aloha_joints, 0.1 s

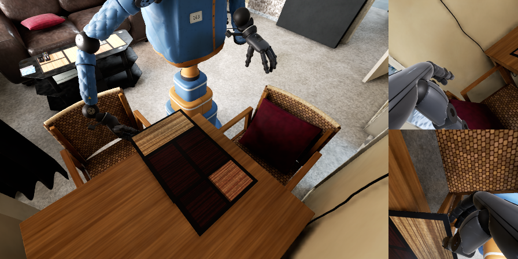R joints -39 47 11 67 -49 54 -122, 206 -519 4, 72 68 -11, -8 -7 -99, 28, tips 17 23 123, 25 69 125, 6 67 124, -14 68 121. L joints 20 6 -44 128 -20 -98 38, 438 50 256, 26 0 -97, -97 0 -26, 96, tips 17 13 122, 29 -106 123, 6 -107 125, -18 -107 121. Torso joints 435. Camera 842 -641 757, -49 38 -79, 63 77 -1
[0.354, 0.096, -0.776, 2.231, -0.351, -1.706, 0.663, 1.00, 0.017, 0.013, 0.122, 0.029, -0.106, 0.123, 0.006, -0.107, 0.125, -0.018, -0.107, 0.121, -0.688, 0.813, 0.198, 1.161, -0.850, 0.951, -2.128, 0.30, 0.017, 0.023, 0.123, 0.025, 0.069, 0.125, 0.006, 0.067, 0.124, -0.014, 0.068, 0.121, 0.435]

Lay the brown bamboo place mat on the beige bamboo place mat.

[0.354, 0.097, -0.775, 2.230, -0.350, -1.705, 0.663, 1.00, 0.017, 0.013, 0.122, 0.029, -0.106, 0.123, 0.006, -0.107, 0.125, -0.018, -0.107, 0.121, -0.875, 0.861, 0.221, 1.395, -0.905, 0.759, -2.004, 0.62, 0.017, 0.005, 0.123, 0.027, 0.087, 0.125, 0.006, 0.083, 0.125, -0.016, 0.086, 0.121, 0.435]
